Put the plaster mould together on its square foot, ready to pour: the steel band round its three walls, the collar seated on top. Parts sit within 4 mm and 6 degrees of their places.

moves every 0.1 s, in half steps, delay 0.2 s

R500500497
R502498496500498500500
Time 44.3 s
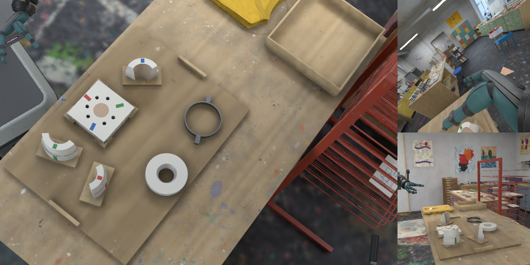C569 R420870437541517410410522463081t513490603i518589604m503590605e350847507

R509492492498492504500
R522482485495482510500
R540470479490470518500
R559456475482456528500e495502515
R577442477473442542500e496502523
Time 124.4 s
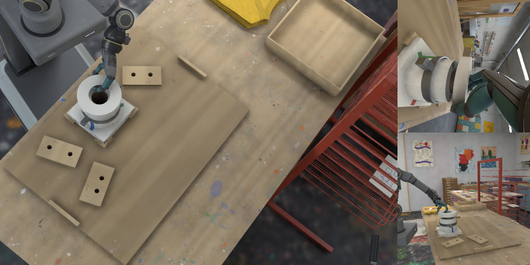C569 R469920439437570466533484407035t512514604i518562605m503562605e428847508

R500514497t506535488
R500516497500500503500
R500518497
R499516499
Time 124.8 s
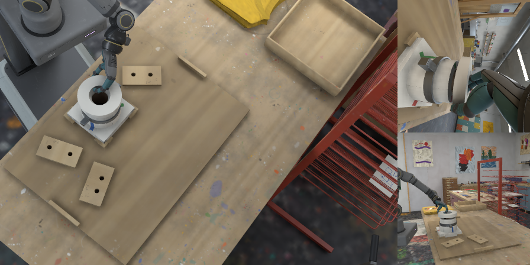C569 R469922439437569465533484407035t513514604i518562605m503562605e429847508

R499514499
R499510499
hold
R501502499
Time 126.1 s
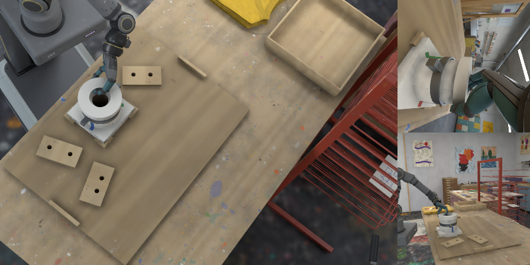C569 R469925439436569466533485407037t513513604i518563605m503563605e432848507

Rt501495500i500505500m500506500
Rt500496500i500506500
Rt499499500i500504500m500503500
Ri500501500
R499498499t499502500i500499500
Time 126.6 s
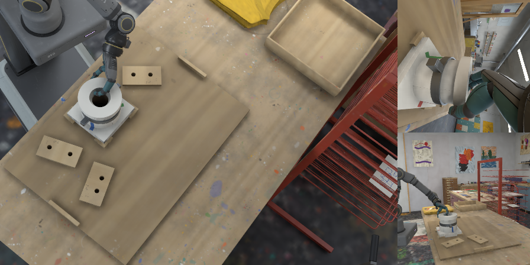C569 R469925439436569466533485407047t514508604i518568605m503568605e432848507

R499492499
R499480499
R500462500
R503444500
R515426507
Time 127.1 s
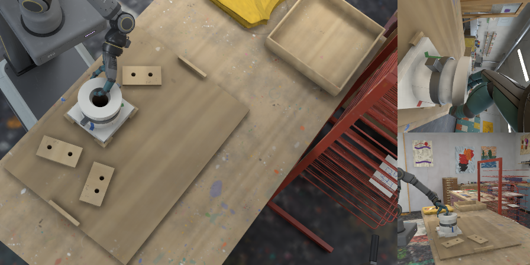C569 R469925439436569466533485407047t513510604i518569605m503569605e431848507

R534416515
R557422528
R575436539
R582456543
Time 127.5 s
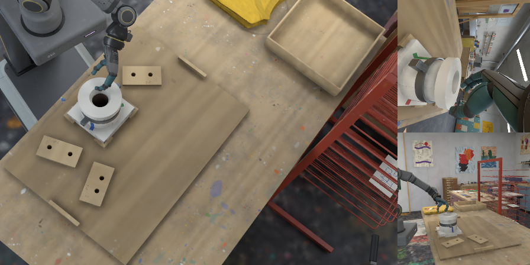C569 R471914440436569466533484407046t513510604i518569605m503569605e427847508

R577472540
R560484531
R542492521
R522496509
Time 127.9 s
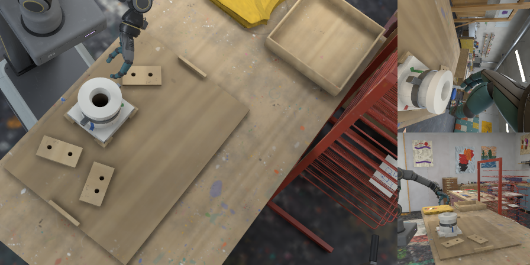C569 R482906446436569466533485407046t513510604i518569605m503569605e432848509

hold
R503500500
hold
hold
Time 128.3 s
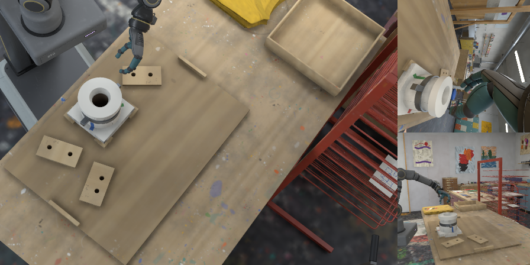C569 R489904449436569466533485407046t513510604i518569605m503569605e436849509

hold
hold
R499500496
hold
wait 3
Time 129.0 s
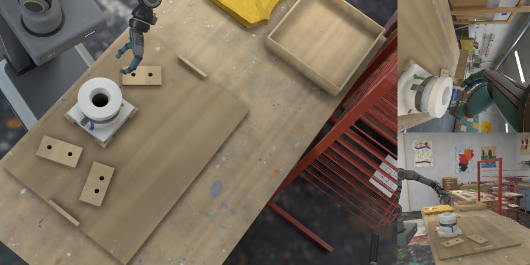C569 R489904449436569466533485407046t513510604i518569605m503569605e436849509

hold
hold
hold
hold
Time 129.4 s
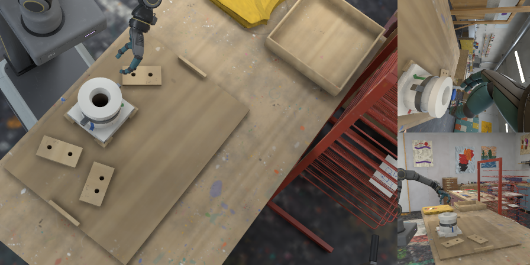C569 R489904449436569466533485407046t513510604i518569605m503569605e436849509

hold
hold
hold
hold
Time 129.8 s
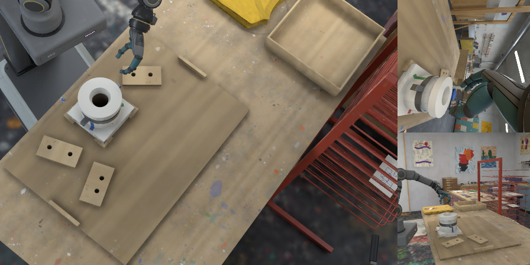C569 R489904449436569466533485407046t513510604i518569605m503569605e436849509

done
